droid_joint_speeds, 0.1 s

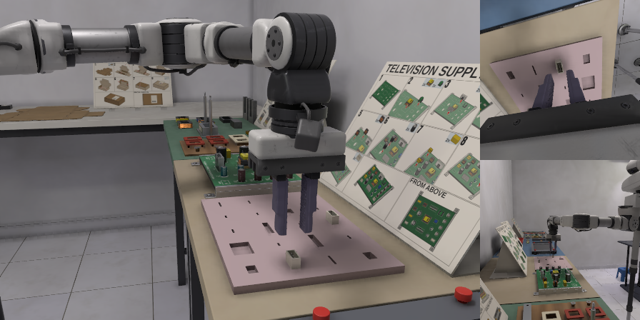R joints -34 92 91 101 88 89 12, 733 -140 69, 0 0 -100, -98 -21 0, 23. Torso joints 609. Base. Camera 659 -623 279, 1 97 -25, 100 -1 0

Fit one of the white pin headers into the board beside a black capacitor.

[0.02, -0.09, 0.11, -0.04, 0.10, -0.09, 0.01, 0.79, 0.000, 0.000, 0.000, 0.00]
